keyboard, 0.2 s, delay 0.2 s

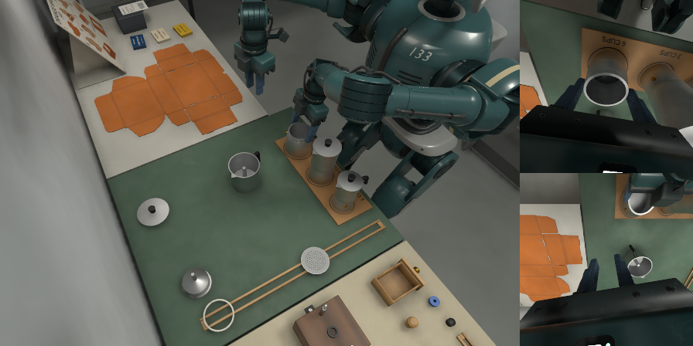R -14 650 755, 0 100 0, 67 0 -74, 29. L 130 797 727, -18 98 -10, 46 -1 -89, 76. Base. Camera 1674, 0 82 58, 100 0 0

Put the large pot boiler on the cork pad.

L> f1 x9
